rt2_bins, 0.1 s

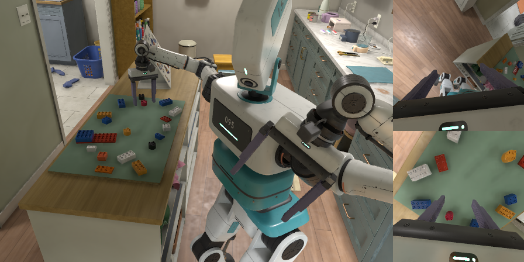R 193 -657 77, 1 1 -100, 100 0 1, 81. L 250 285 322, 35 -25 -90, 40 -83 39, 128. Base. Camera 608 645 770, -40 -74 -53, -89 45 4

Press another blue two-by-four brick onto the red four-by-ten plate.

0 110 122 126 128 128 134 93 128 128 128 128 128 128 0 128 128 128
